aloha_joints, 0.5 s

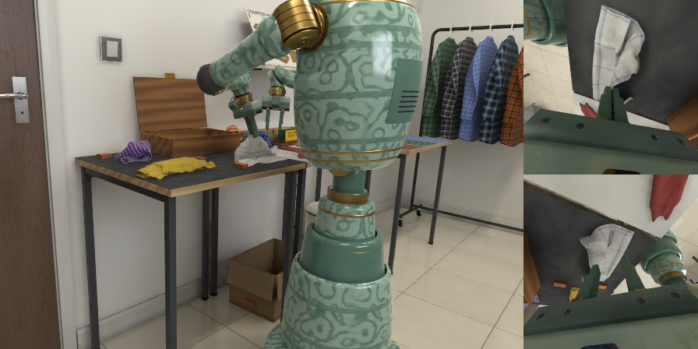R joints 52 36 -51 102 116 -120 -31, 430 -146 924, -16 28 -94, -82 -57 -3, 40. L joints 68 10 -76 81 110 -103 8, 432 -35 902, -21 -25 -95, 98 -3 -21, 2. Torso joints 359. Base. Camera -597 1108 1094, 64 -74 -22, -75 -66 4
[1.179, 0.178, -1.324, 1.408, 1.918, -1.790, 0.134, 0.02, 0.906, 0.623, -0.898, 1.775, 2.024, -2.091, -0.544, 0.36, 0.359, 0.000, 0.000, 0.000]

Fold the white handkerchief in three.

[1.179, 0.178, -1.324, 1.407, 1.918, -1.790, 0.133, 0.03, 0.917, 0.650, -0.926, 1.787, 2.001, -1.990, -0.243, 0.36, 0.359, 0.000, 0.000, 0.000]
